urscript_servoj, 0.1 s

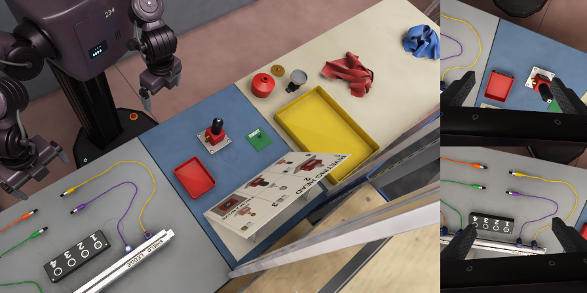R joints 17 138 -4 124 -73 46 122, 328 -393 300, 0 0 -100, 0 100 0, 110. L joints 159 4 -125 110 -37 56 -159, 376 -23 301, 0 0 -100, 0 100 0, 110. Torso joints 748. Base. Camera 745 -398 1061, -16 41 -90, 79 60 13
servoj([0.2891, 2.4015, -0.0766, 2.1654, -1.2767, 0.8015, 2.1295]) # right
rq_move(0) # right
servoj([2.7725, 0.0764, -2.1787, 1.9119, -0.6430, 0.9732, -2.7752]) # left
rq_move(0) # left
set_torso([0.748])
set_base([0.000, 0.000, 0.0000])

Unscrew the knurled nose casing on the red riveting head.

servoj([0.2879, 2.4011, -0.0767, 2.1639, -1.2765, 0.8011, 2.1291]) # right
servoj([2.7530, 0.0871, -2.1893, 1.9084, -0.6672, 0.9604, -2.7142]) # left
rq_move(93) # left
set_base([0.000, 0.000, 0.0002])
